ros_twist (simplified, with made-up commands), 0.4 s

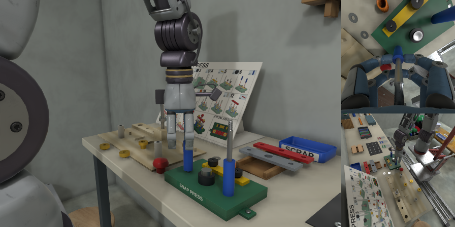R 652 97 903, 0 0 -100, -61 -79 0, 16, tips 18 -15 131, 18 17 131, -18 6 131, -18 -4 131. Camera 325 -316 1104, 57 79 -22, 81 -59 -2

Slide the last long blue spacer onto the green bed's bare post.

twist: {linear: {x: 0.001, y: 0.001, z: -0.004}, angular: {x: 0.00, y: 0.00, z: 0.00}}
gripper: {position: 0.001}
thumb: {thumb_x: 0.000, thumb_y: -0.005, thumb_z: 0.001}
index: {index_x: 0.000, index_y: 0.007, index_z: 0.003}
middle: {middle_x: 0.000, middle_y: 0.007, middle_z: 0.004}
ring: {ring_x: 0.000, ring_y: -0.007, ring_z: 0.004}
